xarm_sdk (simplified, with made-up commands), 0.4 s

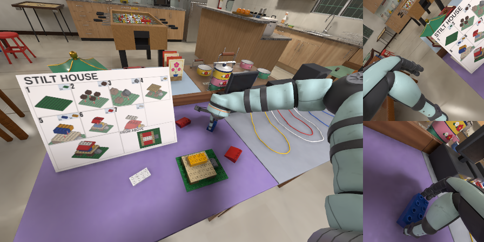R 583 -373 806, 0 0 -100, 65 -76 0, 63, tips 13 3 104, 17 76 107, 3 80 105. L 396 337 1154, 0 0 -100, -100 0 0, 81, tips 13 10 103, 18 -89 104, 3 -90 105. Base. Head -21 29. Camera 223 -32 1244, 65 -31 -69, -34 -93 10
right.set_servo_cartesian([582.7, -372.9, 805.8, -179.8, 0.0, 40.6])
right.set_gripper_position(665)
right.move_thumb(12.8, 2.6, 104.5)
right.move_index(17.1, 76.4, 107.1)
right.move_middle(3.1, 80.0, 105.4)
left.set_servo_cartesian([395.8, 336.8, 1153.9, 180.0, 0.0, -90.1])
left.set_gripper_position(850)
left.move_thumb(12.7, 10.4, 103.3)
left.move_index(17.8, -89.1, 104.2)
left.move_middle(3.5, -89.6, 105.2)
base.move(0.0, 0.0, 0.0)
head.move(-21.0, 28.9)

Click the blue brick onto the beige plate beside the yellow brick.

right.set_servo_cartesian([582.9, -372.1, 798.2, -179.9, -0.1, 40.7])
right.set_gripper_position(472)
right.move_thumb(14.0, 23.1, 103.2)
right.move_index(17.3, 71.0, 107.3)
right.move_middle(3.1, 73.6, 105.4)
left.set_servo_cartesian([395.2, 336.9, 1154.1, 180.0, 0.0, -90.1])
head.move(-20.8, 29.0)
